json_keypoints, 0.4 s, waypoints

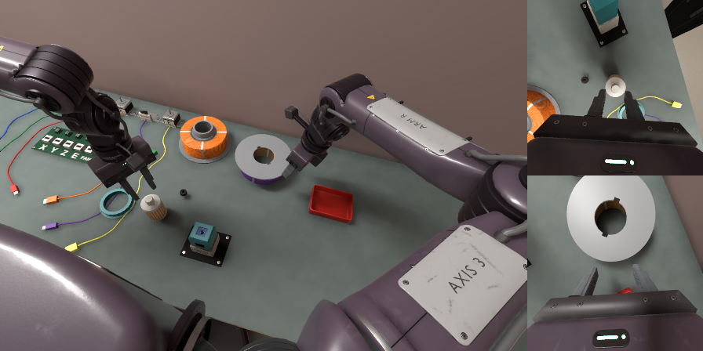R 548 -206 94, 9 22 -97, 92 -40 0, 64. L 345 127 122, -9 -15 -98, -87 50 0, 34. Base. Camera 120 -184 643, 56 8 -83, 25 -96 8
{"right": {"points": [537.1, -232.6, 210.3, 510.1, -188.9, 94.0, 586.8, -222.5, 93.7]}, "left": {"points": [356.4, 145.8, 239.7, 321.9, 140.9, 121.7, 368.5, 114.1, 121.5]}, "base": [0.0, 0.0, 0.000]}

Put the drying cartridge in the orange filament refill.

{"right": {"points": [537.2, -232.6, 210.4, 510.2, -188.9, 94.2, 586.9, -222.5, 93.9]}, "left": {"points": [351.3, 141.7, 206.6, 318.1, 137.3, 88.2, 364.7, 110.4, 88.4]}, "base": [0.1, 0.0, 0.000]}
